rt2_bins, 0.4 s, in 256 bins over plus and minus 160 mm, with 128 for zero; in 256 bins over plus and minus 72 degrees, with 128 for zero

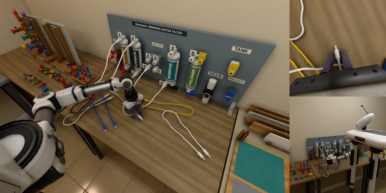R 671 15 17, -8 -32 -94, -97 23 0, 25. Base. Camera 294 -296 684, 57 39 -72, 54 -84 -4

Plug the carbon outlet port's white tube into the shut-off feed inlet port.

0 128 128 128 128 128 128 255 128 128 128
